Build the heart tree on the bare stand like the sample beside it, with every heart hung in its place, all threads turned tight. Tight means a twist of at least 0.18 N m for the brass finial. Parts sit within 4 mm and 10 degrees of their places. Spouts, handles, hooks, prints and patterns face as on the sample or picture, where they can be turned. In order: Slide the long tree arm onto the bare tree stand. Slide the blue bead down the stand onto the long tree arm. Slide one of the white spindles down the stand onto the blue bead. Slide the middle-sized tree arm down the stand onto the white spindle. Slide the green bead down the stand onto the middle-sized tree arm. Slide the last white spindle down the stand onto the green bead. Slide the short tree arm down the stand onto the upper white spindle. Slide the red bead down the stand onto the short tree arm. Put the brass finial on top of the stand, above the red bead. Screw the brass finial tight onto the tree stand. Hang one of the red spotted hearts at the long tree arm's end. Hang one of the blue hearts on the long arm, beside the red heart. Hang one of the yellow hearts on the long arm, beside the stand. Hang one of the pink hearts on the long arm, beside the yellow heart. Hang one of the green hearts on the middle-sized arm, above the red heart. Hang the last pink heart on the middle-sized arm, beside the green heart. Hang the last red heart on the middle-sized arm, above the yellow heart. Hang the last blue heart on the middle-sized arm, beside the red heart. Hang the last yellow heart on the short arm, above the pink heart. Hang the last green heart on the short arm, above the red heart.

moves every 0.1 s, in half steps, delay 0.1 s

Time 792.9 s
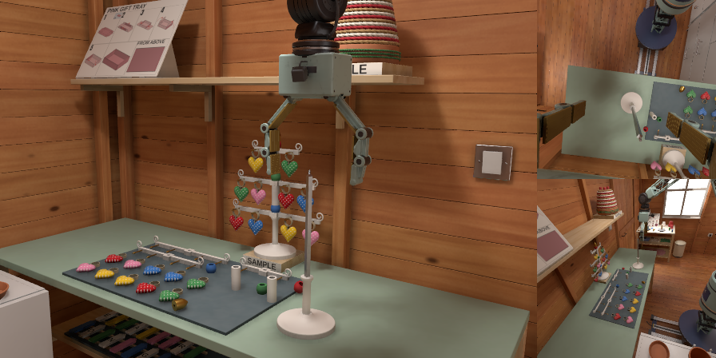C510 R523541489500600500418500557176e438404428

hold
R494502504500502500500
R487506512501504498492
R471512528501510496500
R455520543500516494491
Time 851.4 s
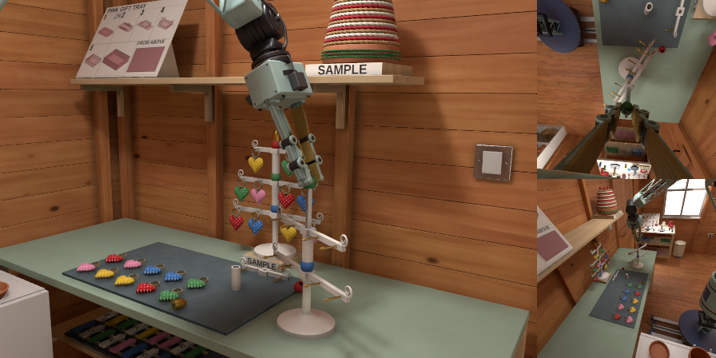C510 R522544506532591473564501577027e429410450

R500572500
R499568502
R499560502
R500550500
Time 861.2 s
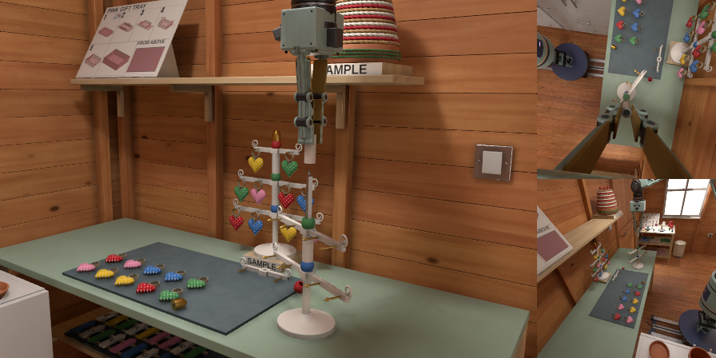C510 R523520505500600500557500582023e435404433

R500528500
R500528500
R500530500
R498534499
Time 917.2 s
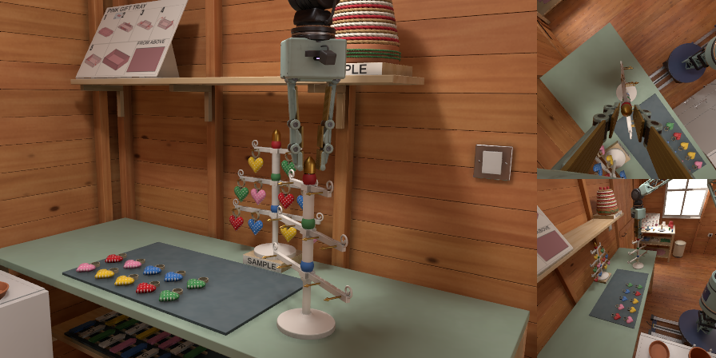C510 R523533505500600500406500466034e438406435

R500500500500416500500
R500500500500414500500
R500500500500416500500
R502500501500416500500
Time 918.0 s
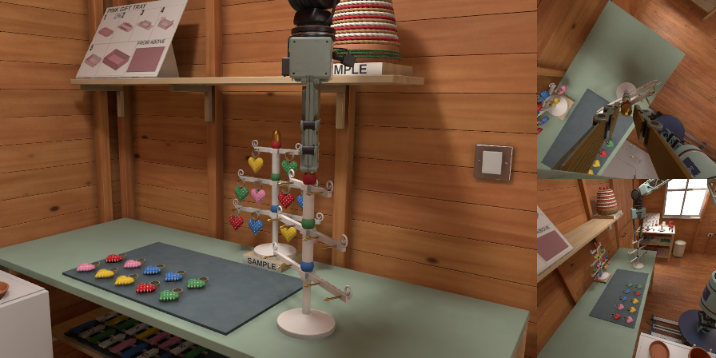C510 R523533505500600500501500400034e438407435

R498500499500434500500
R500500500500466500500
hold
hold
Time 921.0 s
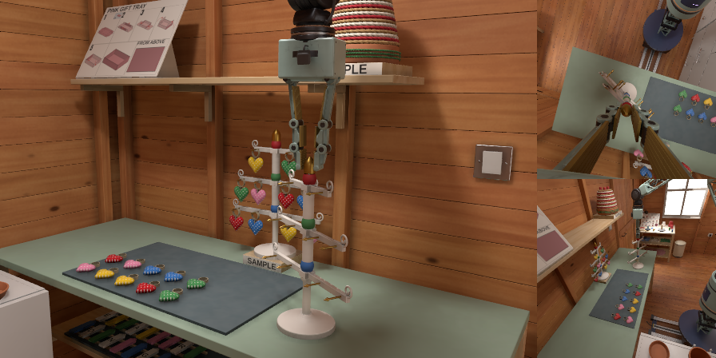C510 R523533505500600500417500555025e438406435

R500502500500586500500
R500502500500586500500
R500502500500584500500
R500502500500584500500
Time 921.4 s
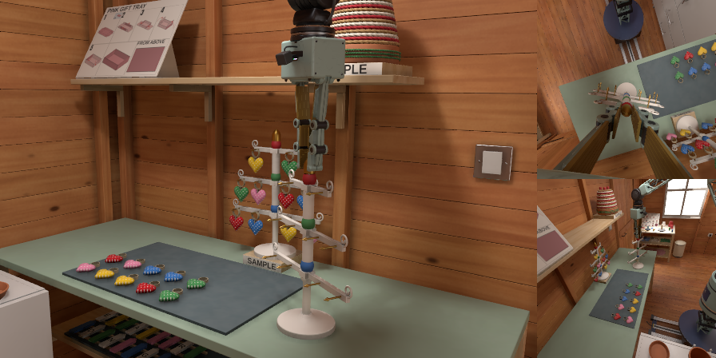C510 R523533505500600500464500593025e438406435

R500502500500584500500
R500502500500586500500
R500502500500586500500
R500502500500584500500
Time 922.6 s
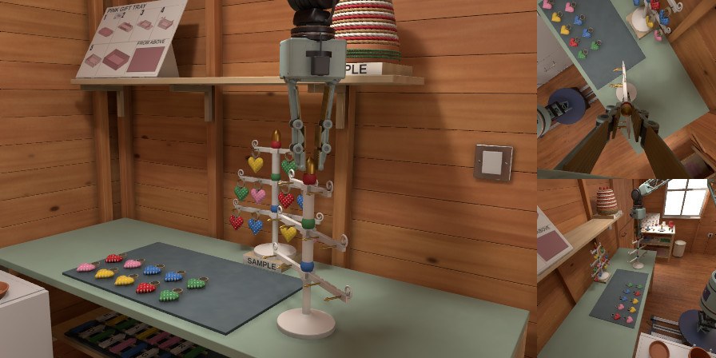C510 R523533505500600500600500510025e438407435

R500502500500586500500
R500502500500586500500
R500502500500584500500
R500502500500566500510
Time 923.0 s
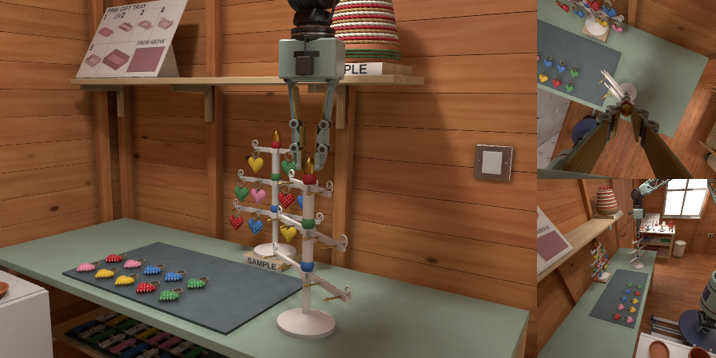C510 R523533505500600500587500450025e438407435

R500502500500534500509
hold
hold
hold
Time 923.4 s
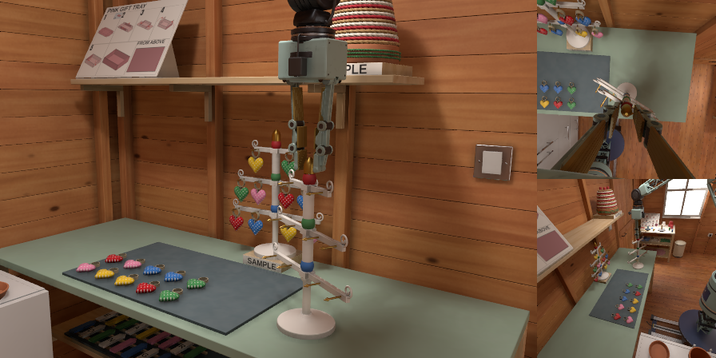C510 R523533505500600500578500438034e438407435

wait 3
R500500500500466500500
R500500500500432500500
R500500500500416500500
R500500500500414500500
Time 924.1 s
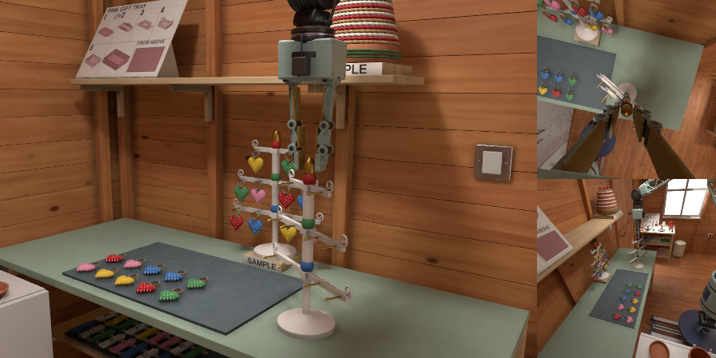C510 R523533505500600500594500465034e438407435

R500500500500414500500
R500500500500414500500
R500500500500416500500
R500500500500416500500
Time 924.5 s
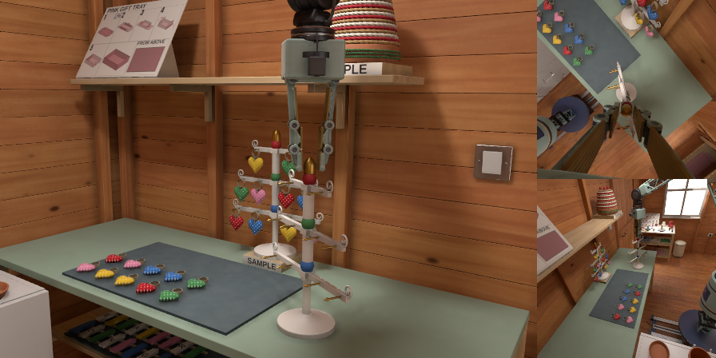C510 R523533505500600500597500526034e438407435

R500500500500416500500
R500500500500416500500
R500500500500414500500
R500500500500414500500
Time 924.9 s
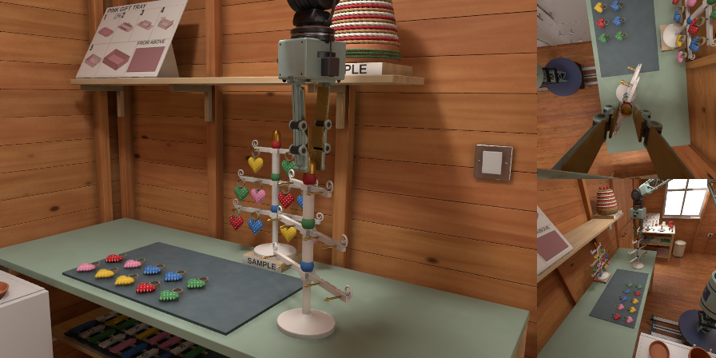C510 R523533505500600500565500576034e438406435

R500500500500416500500
R500500500500416500500
R500500500500416500500
R500500500500416500500
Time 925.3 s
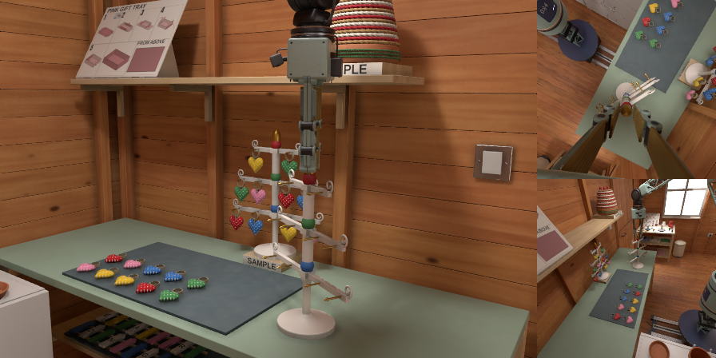C510 R523533505500600500508500600034e438406435

R500500500500416500500
R500500500500414500500
R500500500500414500500
R500500500500416500500
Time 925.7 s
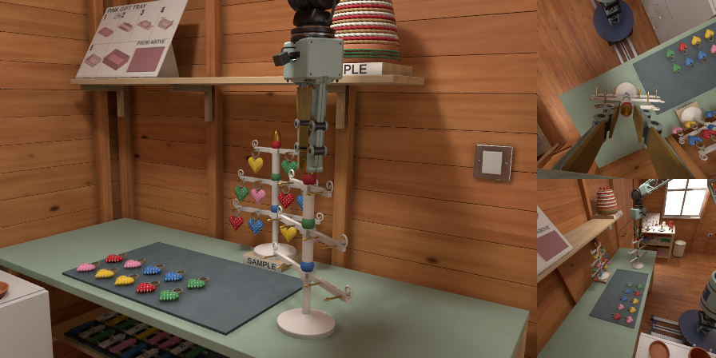C510 R523533505500600500449500586034e438407435

R500500500500416500500
R500500500500416500500
R500500500500416500500
R500500500500416500500
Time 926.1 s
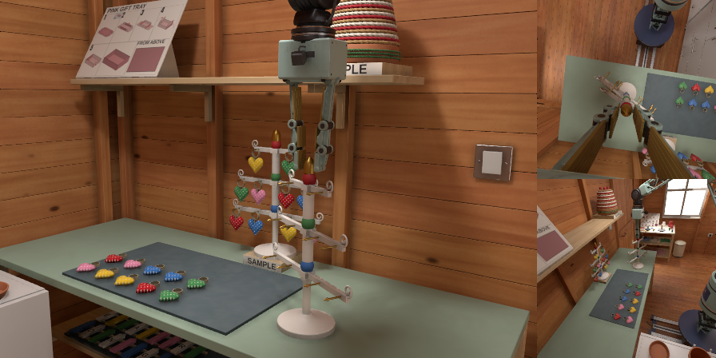C510 R523533505500600500409499542034e438407435

R500500500500416500500
R500500500501414498500
R500500500501414498500
R500500500500416500500
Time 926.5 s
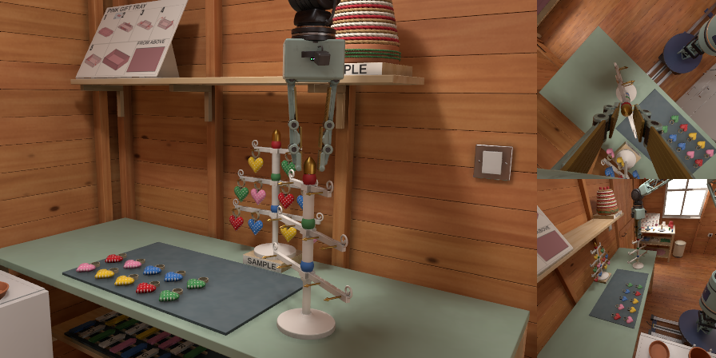C510 R523533505500600500402500481034e438406435

R500500500500416500500
R500500500500416500500
R499498497500416500500
R500500500500416500500
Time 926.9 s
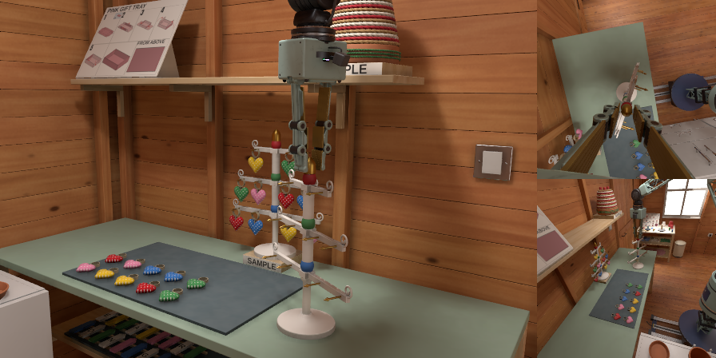C510 R523533505500600500430500428034e438406435

R500502500500414500500
R500500500500414500500
R500500500500416500500
R500500500500416500500
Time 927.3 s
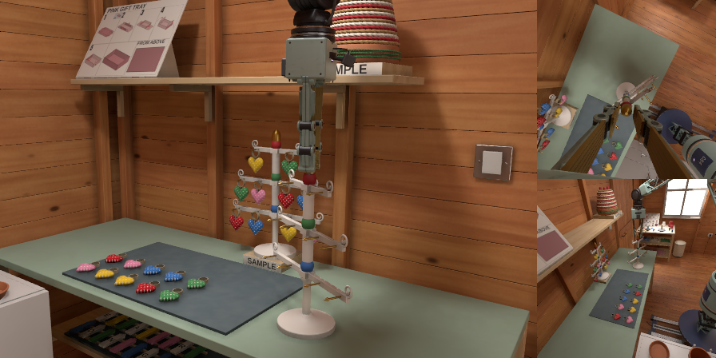C510 R523533505500600500485500401034e438407435

R500500500500416500500
R500500500500434500500
R500500500500466500500
hold
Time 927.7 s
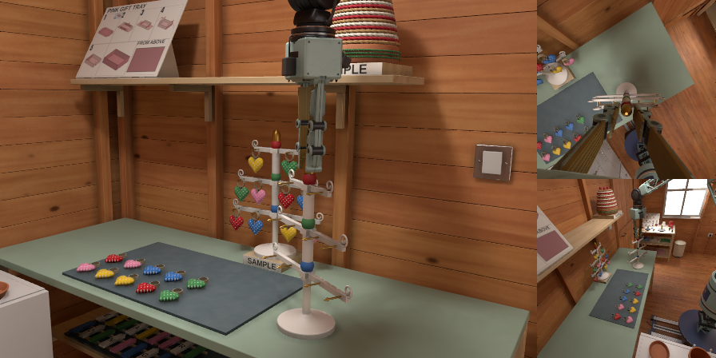C510 R523533505500600500536500407034e438407435

hold
R500500500500502500483
hold
hold
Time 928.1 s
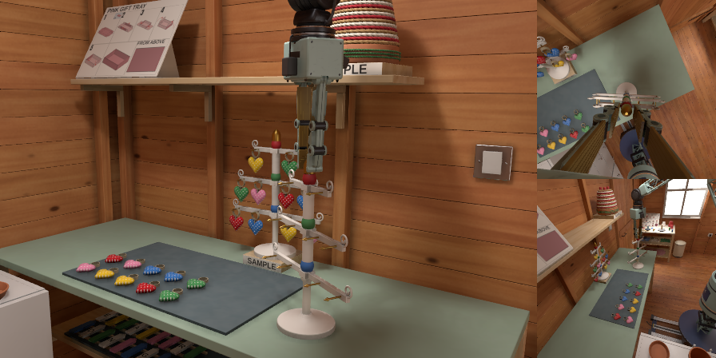C510 R523533505500600500537500407034e438407435

hold
hold
hold
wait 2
R500500500500534500500
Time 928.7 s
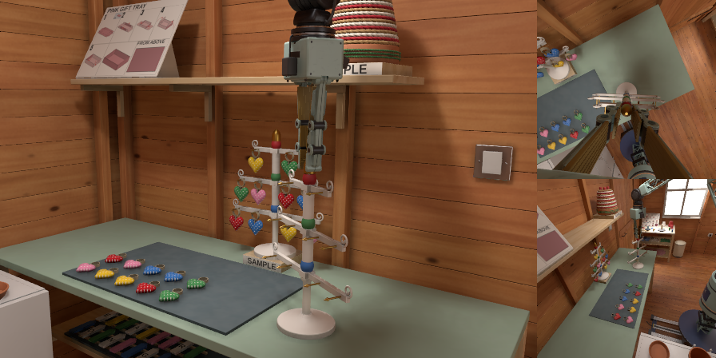C510 R523533505500600500537500407025e438407435

R500500500500568500500
R500500500500584500500
R500500500500584500500
R500500500500584500500
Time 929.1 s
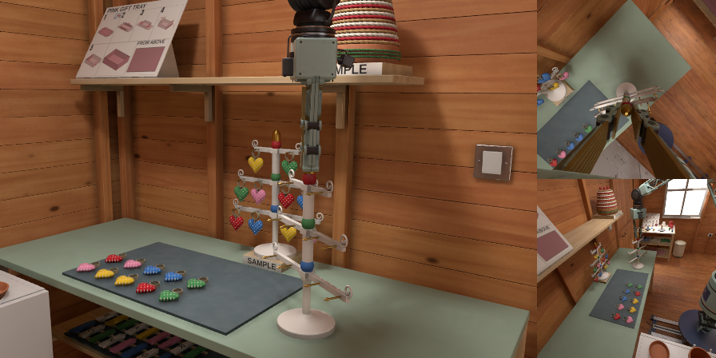C510 R523533505500600500491500400025e438407435

R500500500500586500500
R500500500500586500500
R500500500500584500500
R500500500500584500500
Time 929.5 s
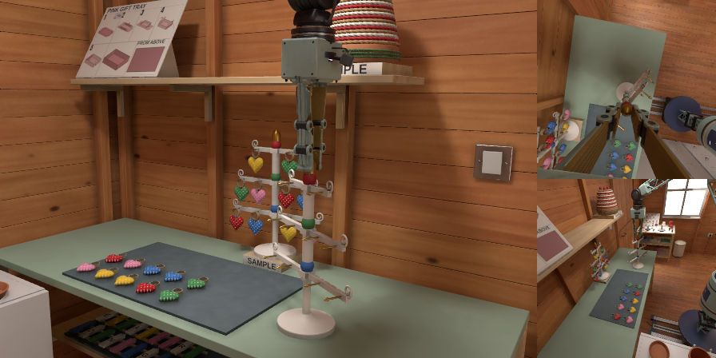C510 R523533505500600500435500424025e438407435

R500500500500584500500
R500500500500586500500
R500500500500586500500
R500500500500584500500
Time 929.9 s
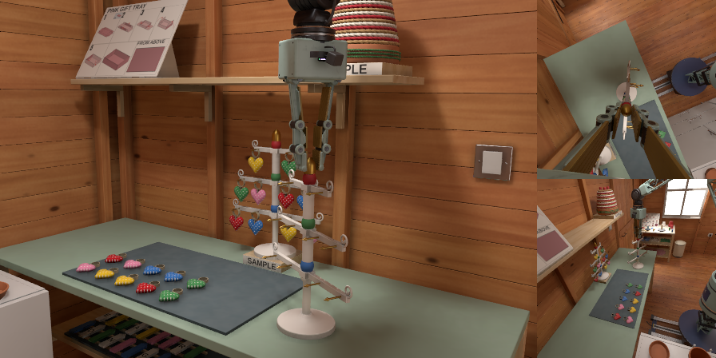C510 R523533505500600500403500475025e438406435

R500500500500584500500
R500500500500584500500
R500500500500586500500
R500500500500586500500
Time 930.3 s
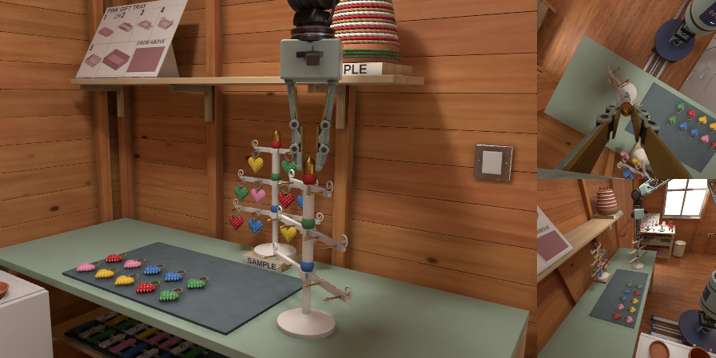C510 R523533505500600500406500535025e438406435

R500500500500584500500
R500500500500584500500
R498500499500586500500
R498500499500586500500
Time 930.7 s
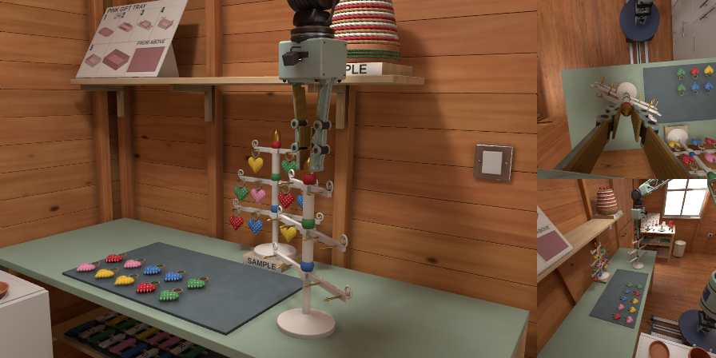C510 R523533505500600500444500583025e438406435

R500500500500584500500
R500500500499584502500
R500500500499584502500
R498500499500584500500
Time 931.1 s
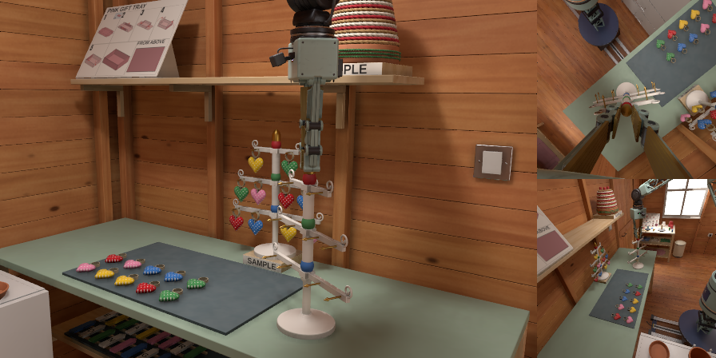C510 R523533505500600500502500600025e438407435

R498500499500584500500
R498500499500586500500
R500500500500586500500
R500500500500586500500
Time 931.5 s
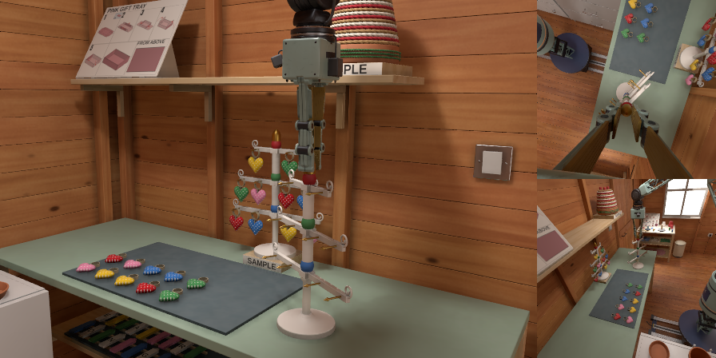C510 R523533505500600500559500581025e438407435

R500500500500584500500
R500500500500584500500
R500500500500584500500
R500500500500586500500
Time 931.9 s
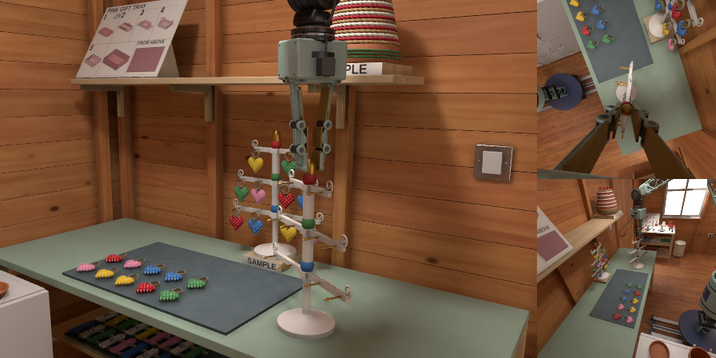C510 R523533505500600500595500532025e438407435

R500500500500586500500
R500500500500584500500
R500500500500584500500
R500500500500584500500
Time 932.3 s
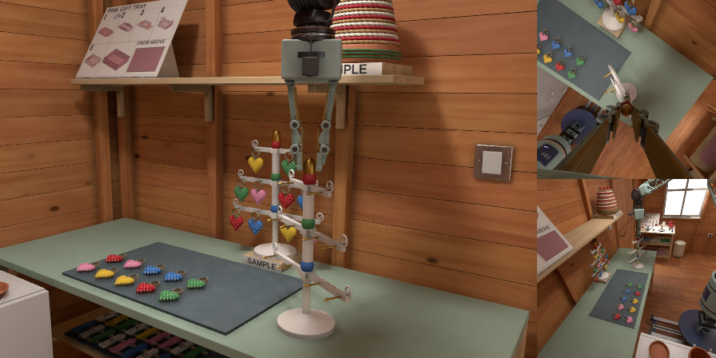C510 R523533505500600500596500472025e438407435

R500500500500568500510
R500500500500534500509
hold
hold
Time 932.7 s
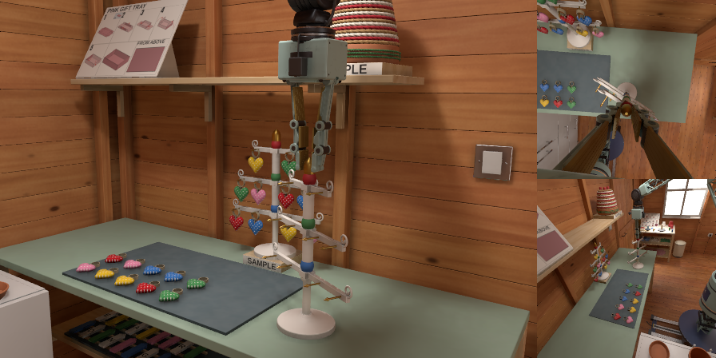C510 R523533505500600500578500438033e438407435

hold
hold
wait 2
R500500500500466500500
R500500500500432500500
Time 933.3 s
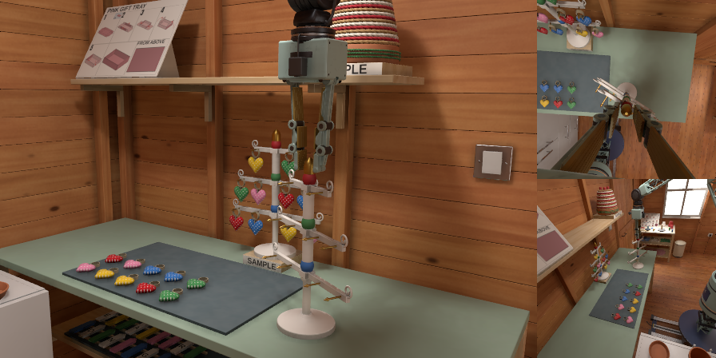C510 R523533505500600500583500445034e438407435

R500500500500416500500
R500500500500414500500
R500500500500414500500
R500500500500414500500
